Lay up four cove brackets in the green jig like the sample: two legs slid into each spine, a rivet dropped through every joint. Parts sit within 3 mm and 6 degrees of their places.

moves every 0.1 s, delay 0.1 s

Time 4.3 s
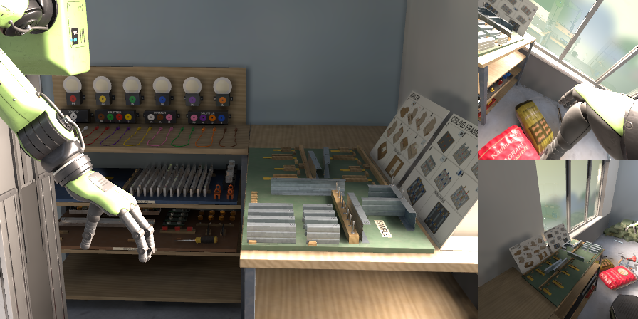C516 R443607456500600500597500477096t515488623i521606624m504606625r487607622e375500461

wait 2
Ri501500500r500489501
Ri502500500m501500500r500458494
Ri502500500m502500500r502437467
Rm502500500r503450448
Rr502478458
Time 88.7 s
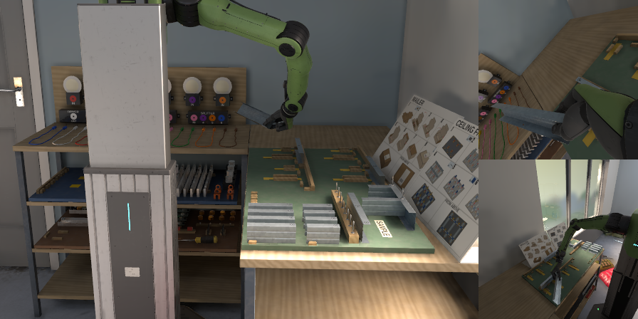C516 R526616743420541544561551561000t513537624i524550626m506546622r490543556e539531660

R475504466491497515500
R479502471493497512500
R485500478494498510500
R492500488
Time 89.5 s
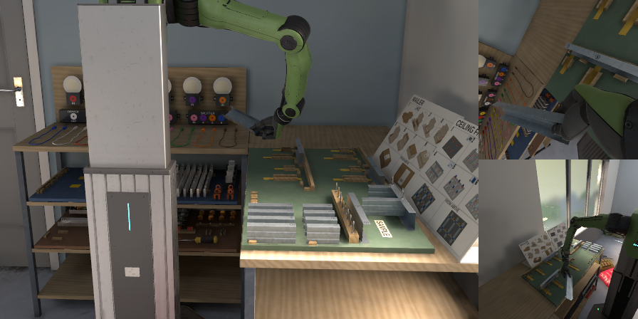C516 R514618727411527536544571555000t514537624i524550626m506546622r490543556e539527657

B499500500
B492500500
B480500501
B465500502
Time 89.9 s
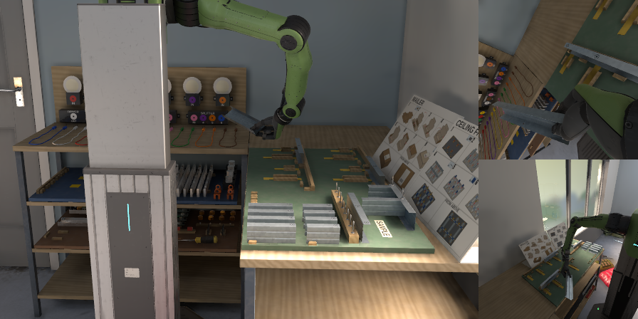C516 R514618726411527536544572555000t514537624i524550626m506546622r490543556e539527656

B453500503
B444500504
B440500505
B440500505
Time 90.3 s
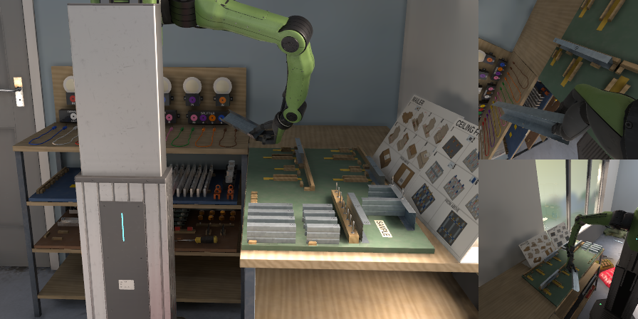C516 R513618705410527535543571555000t514537624i524550626m506546622r490543556e538527638

B445500504
B452500504
B462500503
B475500502
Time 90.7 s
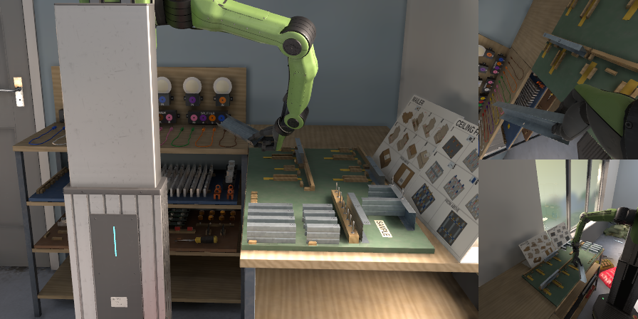C516 R511617683410527534543571556000t514537624i524550626m506546622r490543556e537527615

hold
B499500493
B501500480
B500500465
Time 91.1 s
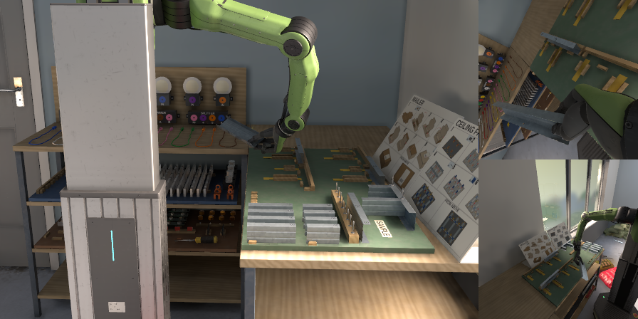C516 R511618678410527535543571555000t514537624i524550626m506546622r490543556e537527608

R500499496 B500500453
B500500442
R500500498 B500500434
R500500501500500501500 B500500429
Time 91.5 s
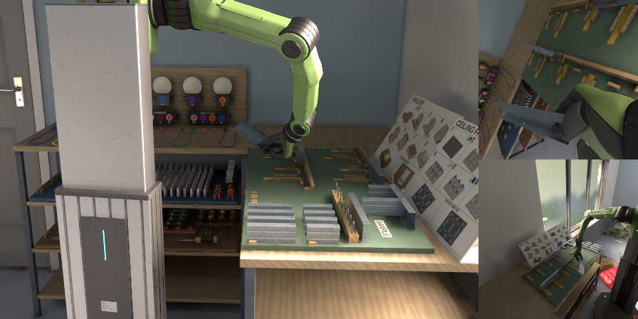C516 R520618662417527548551571548000t514537624i524550626m506546622r490543556e535527593

R500500501 B500500426
B500500425
B500500427
B500500432
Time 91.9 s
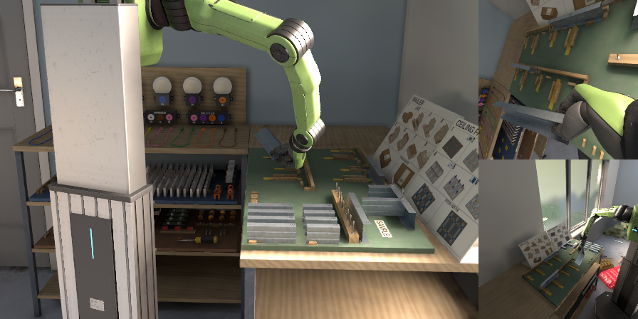C516 R528618638429526565560572536000t514537624i524550626m506546622r490543556e527527567

B500500440
B500500449
B500500460
B500500473
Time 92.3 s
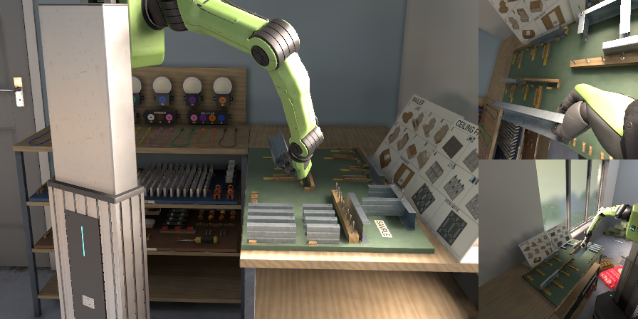C516 R530618618441526577565572525000t514537624i524550626m506546622r490543556e517527546

R500499501t496525489i498494498 B500500487
R500499502
hold
hold
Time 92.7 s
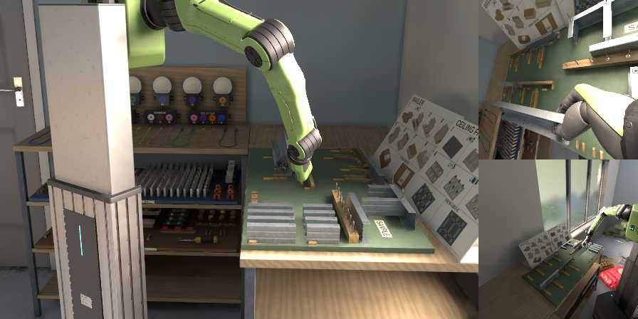C516 R530618614444526579566572523000t514537624i524550626m506546622r490543556e513527541

hold
hold
hold
hold
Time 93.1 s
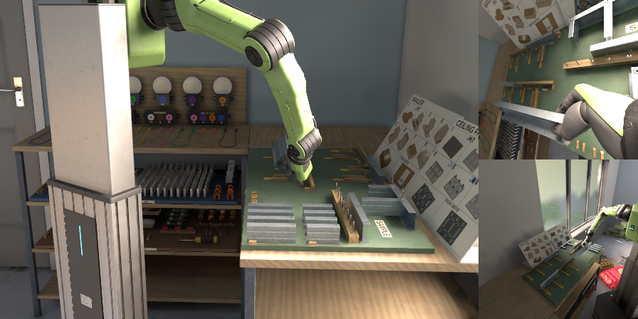C516 R530618614444526579566572523000t514537624i524550626m506546622r490543556e513527541

hold
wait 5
R501499501
hold
R500500500
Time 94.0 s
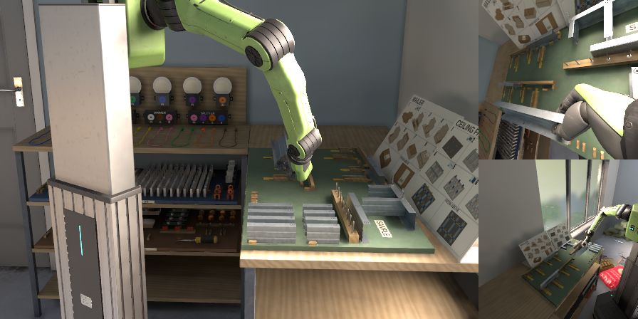C516 R530618614444526579566572523000t514537624i524550626m506546622r490543556e513527541

hold
hold
R501503499500500497500
R502506498500500493500
R503511497500500488500
